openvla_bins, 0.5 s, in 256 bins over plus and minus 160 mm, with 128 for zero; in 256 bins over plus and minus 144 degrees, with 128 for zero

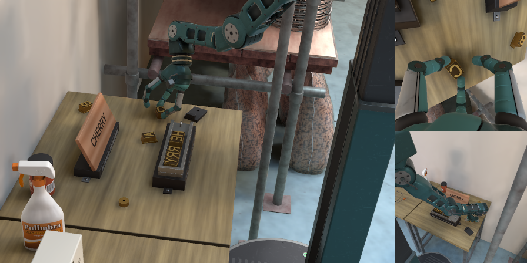R -123 -75 1912, -51 77 38, -63 -64 45, 51, tips 0 -34 152, 29 17 152, -29 17 152. Camera 1791, 6 -83 -56

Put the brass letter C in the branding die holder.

128 128 128 128 128 128 50 128 137 128 128 128 128 135 124 128
